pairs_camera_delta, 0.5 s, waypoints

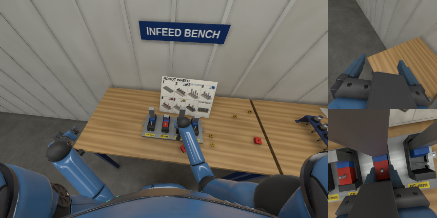R 123 128 888, 6 22 97, 99 9 -8, 38. L -517 137 632, -56 -9 82, 68 -61 40, 94. Base. Camera 851, 0 -61 -80

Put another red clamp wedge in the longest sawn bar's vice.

R: position x=+0 y=+3 z=+3 rotation rx=+0.2 ry=+0.0 rz=+0.0 grip=+11 | L: position x=+0 y=+0 z=+0 | base forward=+0 left=+0 turn_left=+0.0
